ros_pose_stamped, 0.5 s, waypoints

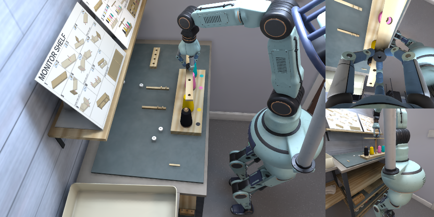R 373 -190 1140, 0 1 -100, -96 27 1, 27, tips 0 -21 145, 18 10 145, -19 10 145. Base. Camera 366 767 2053, 10 -61 -79, -100 -7 -8
pose: {position: {x: 0.3732, y: -0.1900, z: 1.1396}, orientation: {x: 0.602, y: -0.798, z: -0.004, w: 0.000}}
gripper: {position: 0.0269}
thumb: {thumb_x: 0.0000, thumb_y: -0.0214, thumb_z: 0.1453}
index: {index_x: 0.0183, index_y: 0.0102, index_z: 0.1453}
middle: {middle_x: -0.0194, middle_y: 0.0102, middle_z: 0.1454}
base: {forward: 0.0000, left: 0.0000, turn_left: 0.000}

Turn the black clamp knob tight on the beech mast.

pose: {position: {x: 0.3732, y: -0.1900, z: 1.1413}, orientation: {x: 0.743, y: -0.669, z: -0.004, w: 0.001}}
gripper: {position: 0.0475}
thumb: {thumb_x: 0.0000, thumb_y: -0.0314, thumb_z: 0.1457}
index: {index_x: 0.0271, index_y: 0.0159, index_z: 0.1457}
middle: {middle_x: -0.0280, middle_y: 0.0162, middle_z: 0.1458}
base: {forward: -0.0001, left: 0.0000, turn_left: 0.000}
